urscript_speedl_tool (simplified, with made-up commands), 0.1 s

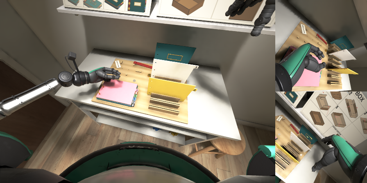R 278 112 303, 0 100 0, 2 0 100, 96, tips 15 -12 123, 21 106 124, 4 106 125, -13 107 122, -28 104 102. L -107 385 355, 97 21 -11, -2 -37 -93, 16, tips 15 -31 124, 23 -63 125, 6 -62 125, -10 -40 66, -21 -39 60. Base. Head 1 52. Camera 525, 0 83 55, 100 0 0

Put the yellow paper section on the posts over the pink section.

right: speedl(in_tool([0.000, 0.000, 0.000, 0.00, 0.00, 0.00]), a=5)
right: rq_move(0)
right: set_thumb([0.000, 0.000, 0.000])
right: set_index([0.000, 0.000, 0.000])
right: set_middle([0.000, 0.000, 0.000])
right: set_ring([0.000, 0.000, 0.000])
right: set_little([0.000, 0.000, 0.000])
left: speedl(in_tool([0.008, 0.034, 0.223, -0.11, 0.24, 0.64]), a=5)
left: rq_move(211)
left: set_thumb([0.000, 0.000, 0.000])
left: set_index([0.000, 0.000, 0.000])
left: set_middle([0.000, 0.000, 0.000])
left: set_ring([0.000, 0.000, 0.000])
left: set_little([0.000, 0.000, 0.000])
set_base([0.000, 0.000, 0.00])
set_head([0.00, 0.00])
